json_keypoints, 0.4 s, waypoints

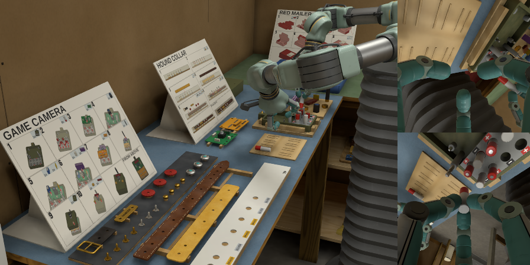R 390 25 138, 6 34 -94, -98 -14 -12, 9, tips 0 -12 147, 10 7 147, -12 7 146. L 429 174 94, -9 -63 -77, 81 -49 31, 34, tips 0 25 132, 21 -13 133, -22 -13 132. Base. Camera 70 1642 663, 37 -85 -38, -92 -40 0
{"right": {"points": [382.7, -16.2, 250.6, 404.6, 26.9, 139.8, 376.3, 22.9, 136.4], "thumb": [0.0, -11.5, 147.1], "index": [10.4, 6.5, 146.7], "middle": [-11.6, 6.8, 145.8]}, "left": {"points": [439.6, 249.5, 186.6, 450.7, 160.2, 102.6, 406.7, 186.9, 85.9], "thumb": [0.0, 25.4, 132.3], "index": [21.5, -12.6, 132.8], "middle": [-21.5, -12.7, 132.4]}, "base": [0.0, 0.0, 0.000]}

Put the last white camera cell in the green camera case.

{"right": {"points": [374.3, -21.1, 239.1, 384.7, -1.5, 120.8, 368.7, -13.4, 119.1], "thumb": [0.0, -0.4, 142.0], "index": [-0.7, -1.6, 139.7], "middle": [-1.6, -1.4, 139.9]}, "left": {"points": [441.1, 249.9, 175.2, 451.1, 196.2, 65.0, 433.9, 246.1, 52.5], "thumb": [0.0, 25.5, 132.3], "index": [21.7, -12.5, 132.7], "middle": [-21.7, -12.8, 132.3]}}
